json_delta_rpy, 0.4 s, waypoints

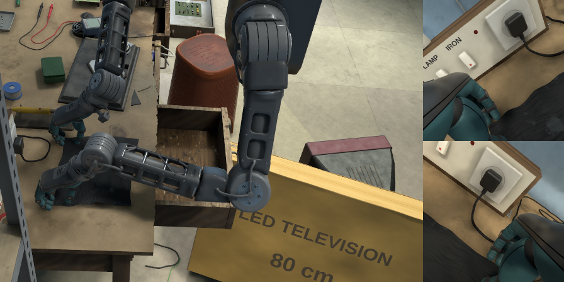R 491 124 735, 0 0 -100, 100 1 0, 25, tips 14 26 125, 21 66 125, 4 66 125, -12 67 122. L 491 330 735, 0 0 -100, -100 0 0, 25, tips 15 -25 125, 21 -65 126, 4 -66 125, -12 -67 122. Base. Camera 301 1223 1870, -13 -70 -70, -99 6 13

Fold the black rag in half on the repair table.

{"right": {"position": {"x": -6.5, "y": -1.5, "z": -2.8}, "rotation": {"roll": -0.1, "pitch": -0.3, "yaw": -0.1}, "grip": 0.11, "thumb": {"thumb_x": 1.0, "thumb_y": 8.3, "thumb_z": 0.1}, "index": {"index_x": 0.0, "index_y": -9.5, "index_z": 0.1}, "middle": {"middle_x": 0.0, "middle_y": -8.0, "middle_z": 0.1}, "ring": {"ring_x": 0.0, "ring_y": -8.1, "ring_z": 0.1}}, "left": {"position": {"x": -6.3, "y": -0.4, "z": -3.8}, "rotation": {"roll": 0.0, "pitch": -0.1, "yaw": 0.0}, "grip": 0.11, "thumb": {"thumb_x": -0.1, "thumb_y": -7.6, "thumb_z": 0.2}, "index": {"index_x": 0.0, "index_y": 10.4, "index_z": 0.2}, "middle": {"middle_x": 0.0, "middle_y": 8.0, "middle_z": 0.1}, "ring": {"ring_x": 0.0, "ring_y": 8.1, "ring_z": 0.1}}, "base": {"forward": 0.0, "left": -0.3, "turn_left": 0.0}}
